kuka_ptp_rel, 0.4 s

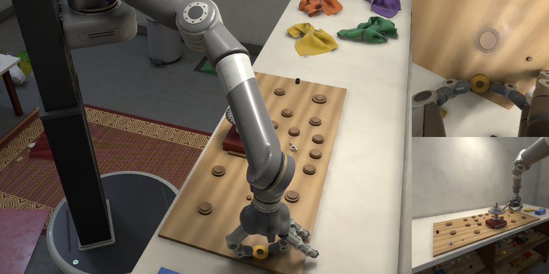R joints 49 96 -58 43 48 75 -102, 326 -677 23, 0 0 -100, 99 -14 0, 37, tips 0 -31 158, 30 121 161, 0 29 160, -30 123 159. Torso joints 913. Base. Camera 22 -1267 924, 21 74 -64, 96 -28 -1

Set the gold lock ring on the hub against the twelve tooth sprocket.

PTP_REL {A1 0.05, A2 0.07, A3 0.01, A4 -0.10, A5 0.01, A6 -0.02, A7 0.04}
GRIP(17.8)
SET_thumb({thumb_x 0.0, thumb_y 0.6, thumb_z -1.3})
SET_index({index_x 0.0, index_y -4.9, index_z 4.2})
SET_middle({middle_x 0.0, middle_y -6.1, middle_z -3.1})
SET_ring({ring_x 0.0, ring_y -4.9, ring_z 4.3})
